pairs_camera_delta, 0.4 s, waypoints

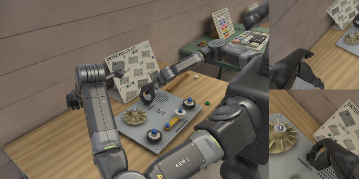R 72 67 1262, -1 85 52, -87 -26 41, 21, tips 15 28 124, 24 65 125, 7 64 125, -10 42 56, -22 42 51. L -164 84 762, 1 85 53, 58 42 -70, 96, tips 15 12 123, 21 -106 124, 4 -106 125, -13 -107 122, -28 -104 102. Base. Camera 774, -1 -85 -52

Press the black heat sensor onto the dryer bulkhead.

R: position x=+0 y=+4 z=+2 rotation rx=+0.1 ry=-0.1 rz=+0.0 grip=-15 thumb thumb_x=+3 thumb_y=+16 thumb_z=-4 index index_x=-1 index_y=-8 index_z=-2 middle middle_x=+0 middle_y=-7 middle_z=-3 ring ring_x=+0 ring_y=+1 ring_z=+0 little little_x=+1 little_y=-1 little_z=+0 | L: position x=+0 y=+0 z=+0 | base forward=+0 left=+0 turn_left=+0.0
